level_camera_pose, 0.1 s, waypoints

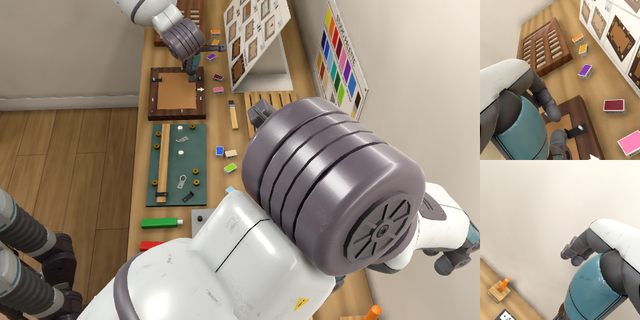R 164 448 233, 0 100 0, 94 0 34, 119, tips 21 -14 152, 30 130 154, 6 130 155. L -114 944 1133, 0 100 5, 18 5 -98, 5, tips 24 -40 133, 27 -76 135, 9 -55 93. Base. Camera 988, 3 76 64, 100 -4 0
R541612308500600500594500534119t500500500i500500500m500500500 L472736533500600505518505402005t500500500i500500500m500500500 B500500500

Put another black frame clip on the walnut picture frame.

L471736533t500501500
